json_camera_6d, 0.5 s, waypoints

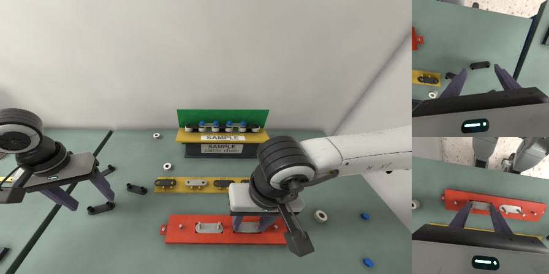R 111 227 394, 0 74 68, -100 -1 0, 58. L -322 180 432, 0 74 67, -96 19 -21, 83. Base. Camera 483, 0 -74 -68
{"right": {"position": [0.111, 0.227, 0.394], "rotation": [-0.006, 0.676, -0.737, -1.000, -0.005, 0.003], "gripper": 0.058}, "left": {"position": [-0.322, 0.180, 0.432], "rotation": [0.287, 0.646, -0.708, -0.958, 0.192, -0.213], "gripper": 0.083}, "base": [0.000, 0.000, 0.000]}

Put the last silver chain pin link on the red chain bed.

{"right": {"position": [0.111, 0.230, 0.399], "rotation": [-0.006, 0.677, -0.736, -1.000, -0.005, 0.003], "gripper": 0.044}, "left": {"position": [-0.322, 0.180, 0.432], "rotation": [0.287, 0.646, -0.707, -0.958, 0.192, -0.213], "gripper": 0.083}, "base": [0.000, 0.000, 0.000]}
